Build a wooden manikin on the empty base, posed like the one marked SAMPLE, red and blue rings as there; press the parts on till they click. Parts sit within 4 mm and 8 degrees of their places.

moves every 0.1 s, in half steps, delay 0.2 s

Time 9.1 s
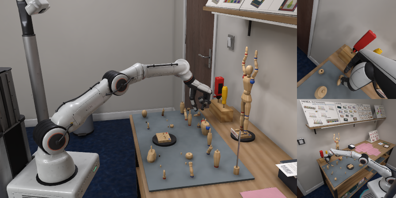C521 R569662633499600499595501531007t521546676i522587678m509562606r486557594l470556585e459594552

R498508498
R498502498
hold
hold
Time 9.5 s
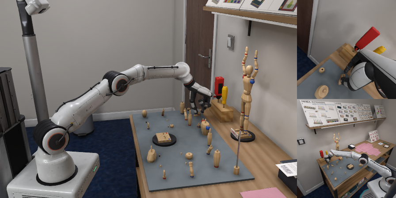C521 R569666633500600499595501531007t521546676i522587678m509562606r486557594l470556585e459595553

hold
Rt500505500i500495500
hold
Rt500505500i501494500
Rt500504500i501494500
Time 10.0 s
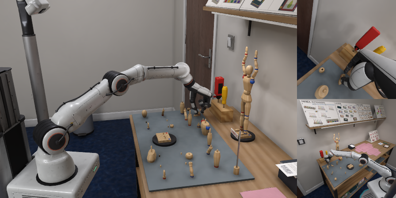C521 R569666633500600500595500531003t521548677i522584678m509562606r486557594l470556585e459595552

Rt500504500i501494500
Rt500501499i500497499
Rt500505498i501494497m500500497r500500497l500500498
Rm500499495r500500496l501500496
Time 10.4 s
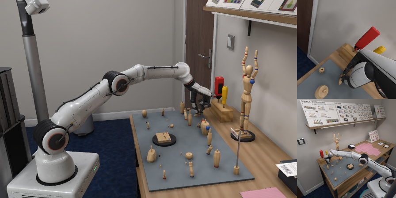C521 R570666633500600500595500531000t522552677i523580679m509562605r486557594l470556585e459595552

Rt501506499r500500496
R498494498m500500495r500500496l501501496
R498486498m500500495r500500496l500501496
R498480498m500500496r500500496
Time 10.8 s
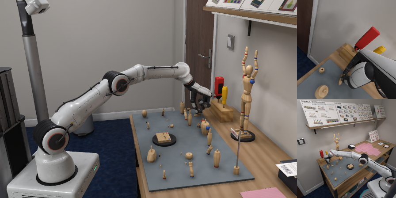C521 R569666633500600500595500531000t521553676i523577677m509561601r486557590l470556581e459595552

R498474498i500496499m500500496r500501497l500501497
R498472498
R496474498t501506498i501494499m500501496r499501497l500501498
R496480498t501507498r499501497l500501497
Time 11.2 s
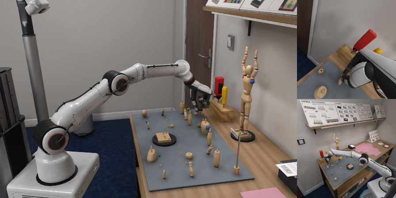C521 R570662633500600500595500531000t522554676i523577678m509562595r486558585l470557576e459594552

R498486500m500501497r500501497
hold
Rm500501498r500502498l500501499
Rt500505499i500497499m500500499r499502499
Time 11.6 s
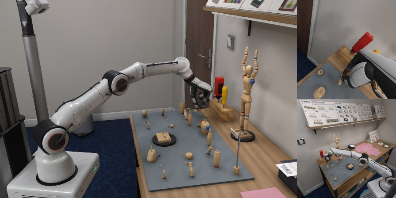C521 R570658633500600500595500531000t522554676i523577678m509563591r486559581l469558573e459594552

Rt500503499i500498499m500499502r499501501l501499502
R496490496m500499504r500499503l501498503
R496480496m500499504r500499504l501499503
R490468488502502498500m500499503l501499503
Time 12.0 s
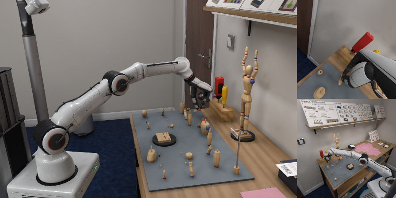C521 R569658633500600499595501531000t521554676i523577678m509563592r486560581l469558574e459595552

R480460476
R468456462500504500500
R456460446
R445468434498504500500t501504499i501496499
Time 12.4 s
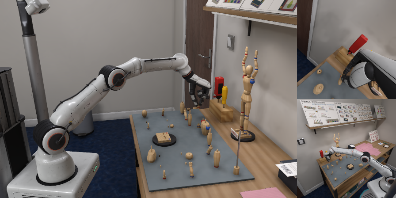C521 R567651630501600501596499529000t522554676i523578678m509562595r486559585l470557577e456587550

R439474426498506500500t501505499r500500499l500501499
R435482423498506500500i501495499m500501499
R433488419498506500500t501506498i501494498m500501497r500501498l500501498
R433492421498506502500t501507498m500501497r500501497l500501498
